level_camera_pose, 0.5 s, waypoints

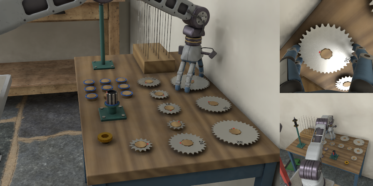R 199 506 1194, 0 100 0, -47 0 -88, 126, tips 19 -77 144, 18 77 144, -18 76 144, -18 -77 144. Base. Camera 519, 1 42 91, 100 -1 0
R550627549500600500453500412126t500500500i500500500m500500500r500500500 B500500500

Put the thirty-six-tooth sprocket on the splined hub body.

R537618537501600500501500400123t499529506i500452507m500453507r500548507
